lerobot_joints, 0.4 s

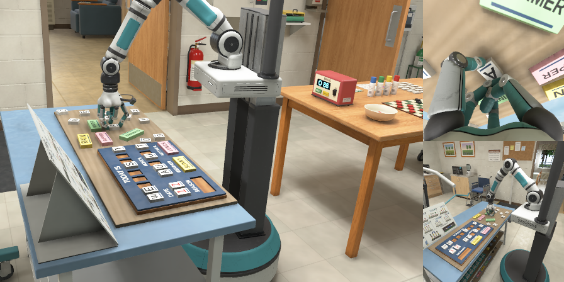R joints 0 42 110 0 28 -4, 548 0 31, -1 0 -100, 100 7 -1, 36, tips 0 -36 146, -20 7 93, 11 17 148, -12 17 148, 13 4 122. Torso joints 698. Base. Camera 769 1767 684, -33 -87 -37, -94 33 7
{"j1.pos": 0.0, "j2.pos": 41.7, "j3.pos": 110.3, "j4.pos": -0.2, "j5.pos": 28.3, "j6.pos": -3.7, "grip.pos": 22, "thumb_x.pos": 0.0, "thumb_y.pos": -36.4, "thumb_z.pos": 145.9, "index_x.pos": -19.6, "index_y.pos": 6.9, "index_z.pos": 93.0, "middle_x.pos": 11.4, "middle_y.pos": 16.8, "middle_z.pos": 148.1, "ring_x.pos": -11.5, "ring_y.pos": 17.0, "ring_z.pos": 147.9, "little_x.pos": 13.0, "little_y.pos": 4.3, "little_z.pos": 122.2, "t1.pos": 697.6, "forward.pos": 0.0, "left.pos": 0.0, "turn_left.pos": 0.0}

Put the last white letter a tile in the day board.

{"j1.pos": -1.1, "j2.pos": 39.1, "j3.pos": 111.1, "j4.pos": -0.2, "j5.pos": 30.1, "j6.pos": -2.6, "grip.pos": 13, "thumb_x.pos": 0.0, "thumb_y.pos": -34.0, "thumb_z.pos": 147.3, "index_x.pos": -19.5, "index_y.pos": 6.7, "index_z.pos": 93.4, "middle_x.pos": 10.7, "middle_y.pos": 11.1, "middle_z.pos": 144.3, "ring_x.pos": -9.4, "ring_y.pos": 9.0, "ring_z.pos": 143.7, "little_x.pos": 13.8, "little_y.pos": 5.0, "little_z.pos": 120.8, "t1.pos": 697.7, "forward.pos": 0.0, "left.pos": 0.1, "turn_left.pos": 0.0}
